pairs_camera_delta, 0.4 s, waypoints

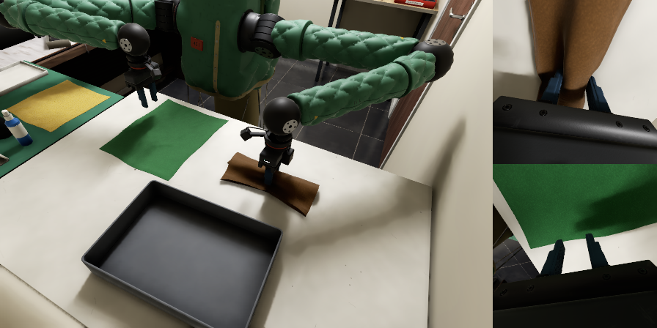R -337 -220 948, -4 69 72, -48 62 -62, 36. L 74 33 787, -4 69 72, 48 -62 62, 38. Base. Camera 1404, 4 -69 -72

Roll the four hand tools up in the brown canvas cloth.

R: position x=+0 y=+0 z=+0 | L: position x=-12 y=-42 z=-63 rotation rx=+0.0 ry=+0.0 rz=-0.1 grip=-5 | base forward=+0 left=+0 turn_left=+0.0
